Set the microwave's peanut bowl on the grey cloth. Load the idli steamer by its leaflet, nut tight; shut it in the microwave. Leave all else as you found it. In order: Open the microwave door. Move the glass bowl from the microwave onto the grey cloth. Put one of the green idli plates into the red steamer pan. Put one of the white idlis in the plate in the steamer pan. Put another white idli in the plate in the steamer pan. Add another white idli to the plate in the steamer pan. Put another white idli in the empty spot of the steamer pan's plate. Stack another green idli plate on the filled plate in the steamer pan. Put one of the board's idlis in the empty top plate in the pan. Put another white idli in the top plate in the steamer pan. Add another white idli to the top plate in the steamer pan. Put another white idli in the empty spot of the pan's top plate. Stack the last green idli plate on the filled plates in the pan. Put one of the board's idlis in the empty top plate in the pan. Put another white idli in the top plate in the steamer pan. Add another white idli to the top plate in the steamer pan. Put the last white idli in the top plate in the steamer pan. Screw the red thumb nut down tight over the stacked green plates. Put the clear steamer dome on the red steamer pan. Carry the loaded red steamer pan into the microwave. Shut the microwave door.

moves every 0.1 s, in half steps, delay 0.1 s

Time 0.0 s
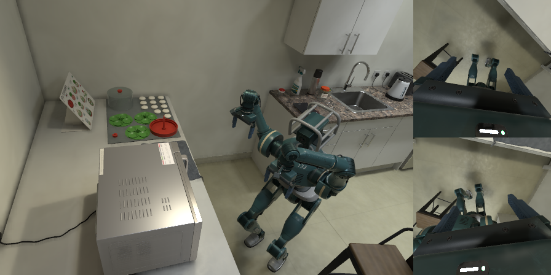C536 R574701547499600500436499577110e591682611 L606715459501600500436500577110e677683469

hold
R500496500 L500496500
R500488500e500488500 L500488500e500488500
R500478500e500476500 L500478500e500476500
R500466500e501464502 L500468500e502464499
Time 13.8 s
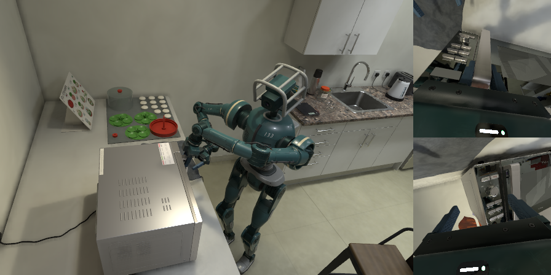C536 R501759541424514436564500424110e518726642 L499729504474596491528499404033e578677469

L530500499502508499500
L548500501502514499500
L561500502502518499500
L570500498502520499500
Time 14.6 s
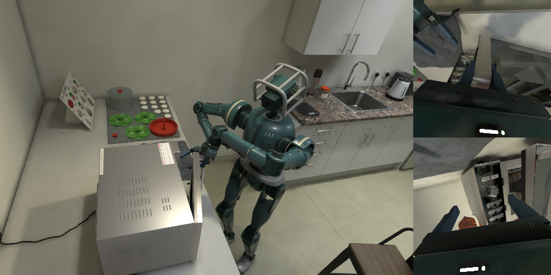C536 R501759541424514436565500424110e518726642 L528729505471596499500499400033e594674450

L612500473501532497500
L611500465501532497500
L609500460501532497500
L606500452501532497500
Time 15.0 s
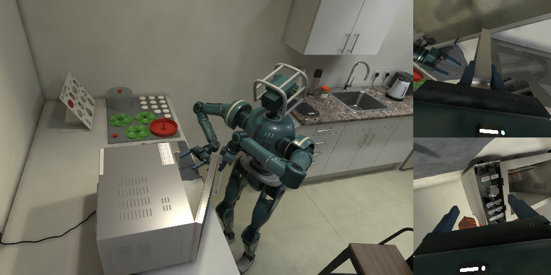C536 R501759541424514436565500424110e518726642 L551729500472596506475499403033e613676437

L603500445501532497500
L599500440499532498500
L594500433499530498500
L592500428499530498500
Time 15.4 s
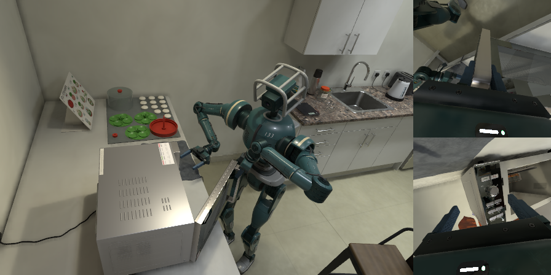C536 R501759541424514436565500424110e518726642 L571729490474596512455500411033e632681430

L587500421499530498500
L581500417499530498500
R502500489 L577500412499530498500
R518500452 L571500406497530499500
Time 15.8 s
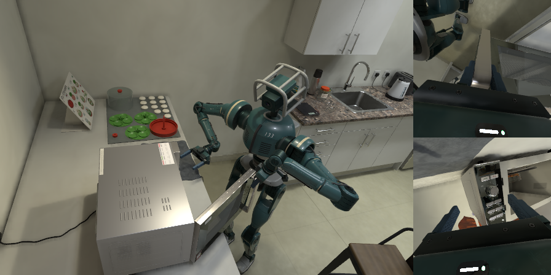C536 R501759540424514436565500424110e518726642 L591729473479596519432500426033e669691431

R534496416 L565500402497530499500
R542494400500498500500 L559500398498530501500
R542494398 L554500395498530501500
R539496397 L548500391498530501500
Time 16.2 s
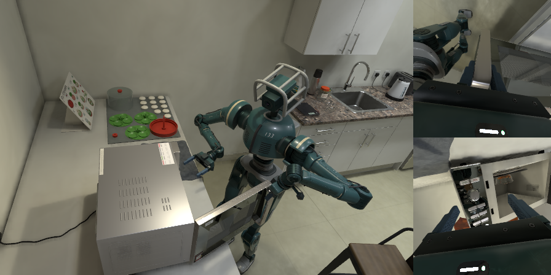C536 R508758524425514436565500424110e521744631 L604729456484596523418500443033e683695437

R534496394 L541500390498530501500
R523494394 L535500386496530501500
R509496398 L528500386496530501500
R494496402 L521500384496530501500
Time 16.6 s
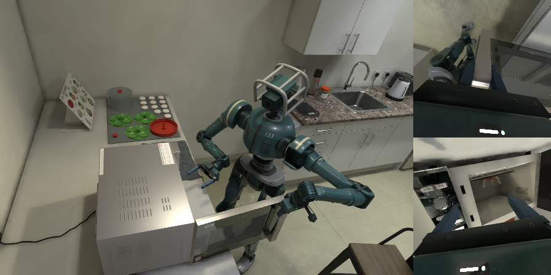C536 R514757502424514436565500424110e527761608 L613729433490596527406501465033e688696440

R481496408 L514500387496528501500
R472496412 L508500398496524501500
R467498414 L503500413496520501500
R463498416 L500500434496514501500
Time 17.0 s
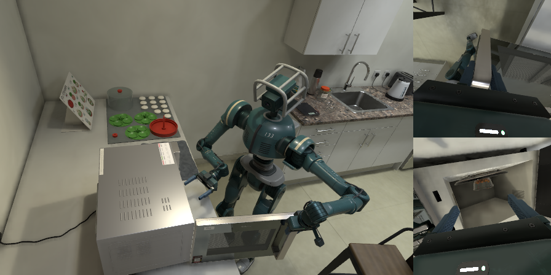C536 R509756480424514436565500424110e528764585 L617729409497596529401501488033e678696434

R464498424 L496500452496508501500
R478498455 L496500474496504501500
hold
R498500501
